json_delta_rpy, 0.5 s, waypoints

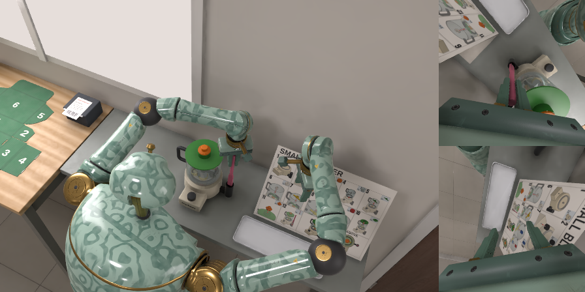R 502 -301 280, 0 0 -100, 77 64 0, 60. L 497 -45 219, -1 -1 -100, -71 71 0, 12. Base. Camera -215 -415 1318, 53 32 -78, 57 -82 5

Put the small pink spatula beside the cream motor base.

{"right": {"position": {"x": 0.0, "y": 0.2, "z": 0.0}, "rotation": {"roll": 0.0, "pitch": 0.1, "yaw": 0.0}}, "left": {"position": {"x": -0.7, "y": 0.2, "z": -15.6}, "grip": 0.00}}
